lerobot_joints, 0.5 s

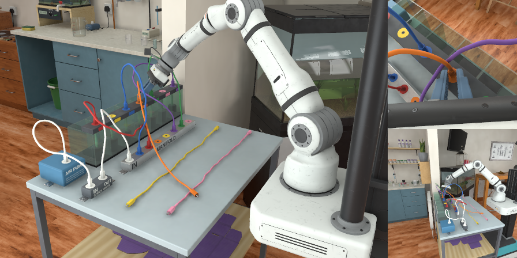R joints 22 39 82 52 52 -99, 793 -129 174, 46 47 -76, 71 -70 -1, 14. Torso joints 492. Camera -60 984 671, 44 -79 -42, -87 -50 2
{"j1.pos": 22.2, "j2.pos": 38.7, "j3.pos": 82.4, "j4.pos": 52.2, "j5.pos": 51.7, "j6.pos": -99.5, "grip.pos": 12, "t1.pos": 491.8}

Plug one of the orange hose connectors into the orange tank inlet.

{"j1.pos": 22.1, "j2.pos": 39.9, "j3.pos": 82.6, "j4.pos": 53.3, "j5.pos": 50.9, "j6.pos": -100.8, "grip.pos": 0, "t1.pos": 491.6}
